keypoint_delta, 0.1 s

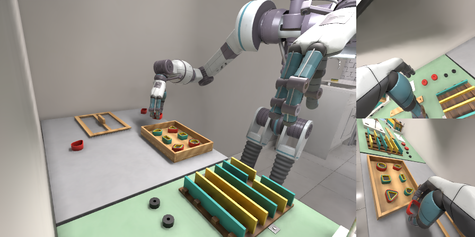R -81 328 962, 0 100 1, -26 0 -97, 41, tips 22 27 153, 34 89 154, 9 89 154. L 228 83 344, 0 100 0, 78 0 63, 119, tips 22 14 152, 30 -130 154, 6 -130 154. Base. Camera 416, 2 34 94, 100 -7 0

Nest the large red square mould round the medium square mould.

R525500476489500486513500512t500509498i500496499m500495499 L500500500 B500500500
